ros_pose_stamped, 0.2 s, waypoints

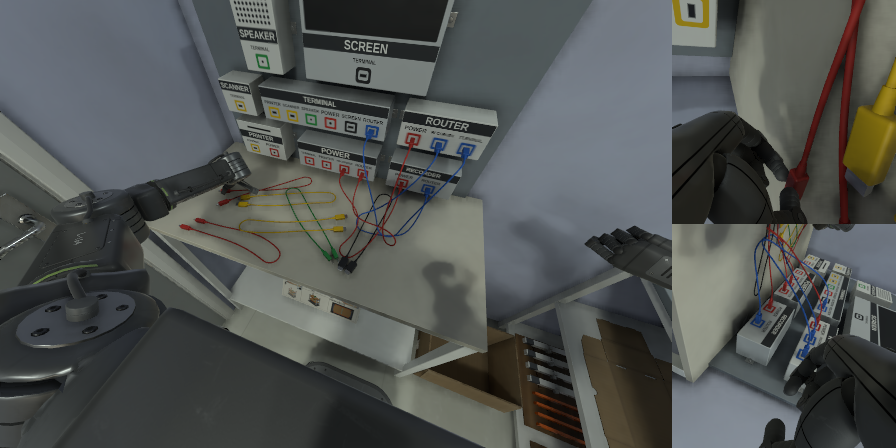R 502 -360 1056, 90 -8 -42, 9 100 0, 13, tips 15 22 90, 15 57 91, 6 36 62, -8 34 55, -18 33 50. L 518 584 860, -33 56 -76, -91 -41 9, 2, tips 15 -27 90, 15 -48 92, 5 -37 58, -8 -35 51, -18 -34 46. Base. Head 21 52. Camera 123 26 1394, 58 22 -79, 35 -94 0
right_pose: {position: {x: 0.5021, y: -0.3596, z: 1.0559}, orientation: {x: 0.037, y: 0.842, z: -0.025, w: 0.538}}
right_gripper: {position: 0.0129}
right_thumb: {thumb_x: 0.0146, thumb_y: 0.0215, thumb_z: 0.0905}
right_index: {index_x: 0.0145, index_y: 0.0575, index_z: 0.0912}
right_middle: {middle_x: 0.0057, middle_y: 0.0365, middle_z: 0.0624}
right_ring: {ring_x: -0.0082, ring_y: 0.0337, ring_z: 0.0554}
right_little: {little_x: -0.0177, little_y: 0.0327, little_z: 0.0498}
left_pose: {position: {x: 0.5178, y: 0.5840, z: 0.8598}, orientation: {x: -0.781, y: 0.520, z: 0.312, w: 0.150}}
left_gripper: {position: 0.0021}
left_thumb: {thumb_x: 0.0146, thumb_y: -0.0274, thumb_z: 0.0900}
left_index: {index_x: 0.0154, index_y: -0.0476, index_z: 0.0917}
left_middle: {middle_x: 0.0054, middle_y: -0.0365, middle_z: 0.0575}
left_ring: {ring_x: -0.0082, ring_y: -0.0346, ring_z: 0.0510}
left_little: {little_x: -0.0180, little_y: -0.0339, little_z: 0.0463}
base: {forward: 0.0000, left: 0.0000, turn_left: 0.000}
head: {pan: 0.358, tilt: 0.908}

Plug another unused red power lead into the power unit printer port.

right_pose: {position: {x: 0.5025, y: -0.3594, z: 1.0558}, orientation: {x: 0.037, y: 0.842, z: -0.025, w: 0.538}}
right_gripper: {position: 0.0132}
right_thumb: {thumb_x: 0.0147, thumb_y: 0.0210, thumb_z: 0.0901}
right_middle: {middle_x: 0.0057, middle_y: 0.0365, middle_z: 0.0621}
right_ring: {ring_x: -0.0082, ring_y: 0.0338, ring_z: 0.0551}
right_little: {little_x: -0.0179, little_y: 0.0331, little_z: 0.0494}
left_pose: {position: {x: 0.5220, y: 0.5864, z: 0.8602}, orientation: {x: -0.775, y: 0.528, z: 0.310, w: 0.154}}
left_gripper: {position: 0.0000}
left_thumb: {thumb_x: 0.0154, thumb_y: -0.0300, thumb_z: 0.0891}
left_index: {index_x: 0.0163, index_y: -0.0451, index_z: 0.0905}
left_middle: {middle_x: 0.0053, middle_y: -0.0365, middle_z: 0.0579}
left_ring: {ring_x: -0.0083, ring_y: -0.0347, ring_z: 0.0509}
left_little: {little_x: -0.0178, little_y: -0.0340, little_z: 0.0463}
base: {forward: 0.0000, left: 0.0001, turn_left: 0.000}
